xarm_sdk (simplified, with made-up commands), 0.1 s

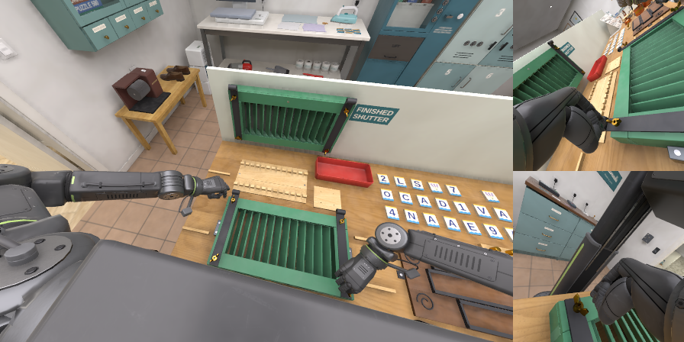R 185 -235 89, -29 8 -96, -70 66 26, 0, tips 18 37 68, 15 39 104, 5 36 62, -8 34 56, -19 32 50. L 381 199 112, 14 -16 -98, -57 79 -21, 0, tips 18 -37 68, 14 -40 105, 5 -37 63, -9 -34 56, -19 -32 51. Base. Camera 123 16 689, 56 13 -82, 22 -98 0
right.set_servo_cartesian([184.7, -234.7, 88.6, 164.5, -7.7, -131.2])
right.set_gripper_position(0)
right.move_thumb(18.1, 36.8, 67.8)
right.move_index(14.6, 39.3, 104.3)
right.move_middle(5.1, 36.4, 62.2)
right.move_ring(-8.3, 34.0, 55.8)
right.move_little(-18.7, 32.3, 50.2)
left.set_servo_cartesian([380.7, 199.3, 111.7, -168.1, 1.1, -143.9])
left.set_gripper_position(0)
left.move_thumb(18.0, -37.5, 67.7)
left.move_index(14.5, -40.0, 104.5)
left.move_middle(5.0, -36.6, 62.5)
left.move_ring(-8.5, -33.5, 55.7)
left.move_little(-18.9, -32.5, 50.5)
base.move(0.0, 0.0, 0.0)

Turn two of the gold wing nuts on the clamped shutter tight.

right.set_servo_cartesian([184.8, -235.0, 88.4, 164.6, -7.7, -131.2])
right.move_thumb(18.8, 37.3, 67.8)
right.move_index(14.2, 40.7, 104.6)
right.move_middle(5.1, 36.4, 62.1)
right.move_ring(-8.5, 33.3, 55.7)
right.move_little(-19.1, 32.4, 50.5)
left.set_servo_cartesian([394.8, 165.8, 89.3, -165.4, 0.9, -142.4])
left.move_thumb(17.9, -37.4, 67.7)
left.move_index(14.0, -39.8, 104.4)
left.move_middle(5.0, -37.0, 63.0)
left.move_ring(-8.6, -33.5, 55.6)
left.move_little(-18.8, -32.1, 51.2)
base.move(0.0, 0.1, 0.0)
